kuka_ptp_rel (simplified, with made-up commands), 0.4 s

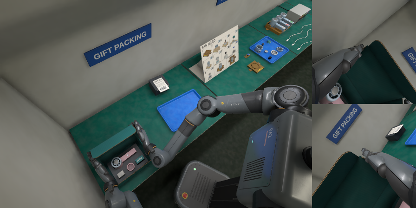R joints 58 6 -104 59 -11 -89 -138, 640 64 991, 94 33 -6, 32 -94 -13, 0, tips 63 99 77, 28 91 109, 6 103 118, -18 106 114. L joints 25 47 -53 70 21 25 127, 668 196 988, 25 -97 -7, -95 -26 16, 28, tips 57 -104 74, 33 -143 96, 6 -153 102, -22 -144 97. Torso joints 790. Base. Camera 383 272 1838, 21 -45 -87, -89 -46 2

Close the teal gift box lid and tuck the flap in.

R: SET_thumb({thumb_x 0.4, thumb_y -2.0, thumb_z 0.5})
R: SET_index({index_x 0.0, index_y -2.2, index_z -0.6})
R: SET_middle({middle_x 0.0, middle_y -3.7, middle_z -1.4})
R: SET_ring({ring_x 1.1, ring_y -10.3, ring_z -6.2})
L: GRIP(27.2)
